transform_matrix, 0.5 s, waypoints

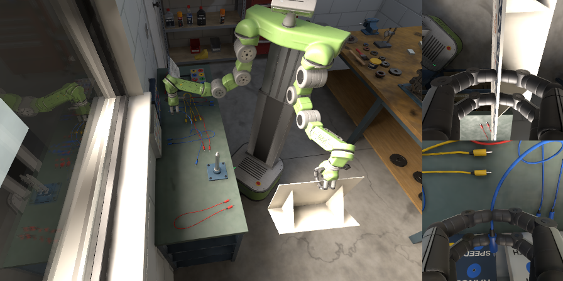R 405 -504 133, 1 0 -100, 67 74 1, 0, tips 18 -6 130, 18 5 130, -18 10 128, -18 -11 128. L 366 493 241, 0 1 -100, 70 72 1, 0, tips 18 13 129, 18 -2 128, -18 -2 129, -18 13 130. Base. Camera 1126 437 1250, -48 -41 -78, -64 77 -1
right matrix: -0.741 0.671 0.013 0.405 0.671 0.741 0.002 -0.504 -0.008 0.011 -1.000 0.133; gripper: 0.000; thumb: 0.018 -0.006 0.130; index: 0.018 0.005 0.130; middle: -0.018 0.010 0.128; ring: -0.018 -0.011 0.128
left matrix: -0.716 0.699 0.004 0.366 0.699 0.715 0.006 0.493 0.002 0.007 -1.000 0.241; gripper: 0.000; thumb: 0.018 0.013 0.129; index: 0.018 -0.002 0.128; middle: -0.018 -0.002 0.129; ring: -0.018 0.013 0.130
base: 0.000 0.000 0.000

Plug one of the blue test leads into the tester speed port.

right matrix: -0.741 0.670 0.032 0.400 0.670 0.742 -0.025 -0.554 -0.040 0.003 -0.999 0.056; thumb: 0.018 0.013 0.113; index: 0.018 -0.024 0.103; middle: -0.018 -0.019 0.105; ring: -0.018 0.019 0.105
left matrix: -0.716 0.699 0.006 0.366 0.699 0.715 0.008 0.493 0.001 0.010 -1.000 0.242; thumb: 0.018 0.003 0.123; index: 0.018 0.015 0.113; middle: -0.018 0.015 0.114; ring: -0.018 -0.005 0.119
